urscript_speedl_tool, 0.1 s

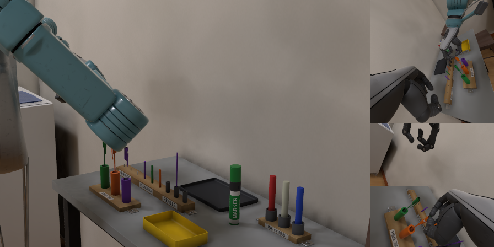R -173 450 1506, 7 99 9, 47 -11 87, 0, tips 18 35 107, 19 54 108, 6 45 65. L -282 377 1681, 11 99 -3, -96 11 26, 5, tips 18 -32 106, 18 -61 108, 6 -43 74. Base. Camera 1384, 0 26 97, 100 -1 0

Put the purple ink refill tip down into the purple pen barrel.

speedl(in_tool([0.000, 0.000, 0.000, 0.00, 0.00, 0.00]), a=5) # right
rq_move(237) # right
set_thumb([0.000, 0.021, -0.010]) # right
set_index([0.000, 0.000, 0.000]) # right
set_middle([0.000, 0.010, 0.020]) # right
speedl(in_tool([0.000, 0.000, 0.000, 0.00, 0.00, 0.00]), a=5) # left
rq_move(242) # left
set_thumb([0.000, 0.000, 0.000]) # left
set_index([0.000, 0.000, 0.000]) # left
set_middle([0.000, 0.000, 0.000]) # left
set_base([0.000, 0.000, 0.00])
